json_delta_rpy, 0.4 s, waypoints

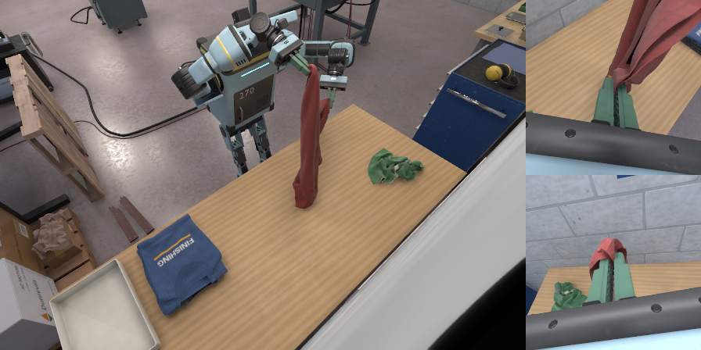R 538 -110 720, 91 16 -38, 18 -98 0, 5. L 510 86 461, 47 -62 -63, -83 -56 -7, 3. Base. Camera 1066 -708 1207, -48 36 -80, 63 77 -3

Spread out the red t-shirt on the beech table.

{"right": {"position": {"x": -7.3, "y": -13.6, "z": -7.3}, "rotation": {"roll": -0.2, "pitch": 1.4, "yaw": 0.4}, "grip": 0.00}, "left": {"position": {"x": 2.7, "y": 41.5, "z": 58.0}, "rotation": {"roll": 7.5, "pitch": -0.9, "yaw": 0.3}, "grip": 0.00}, "base": {"forward": 0.0, "left": 0.2, "turn_left": 0.0}}
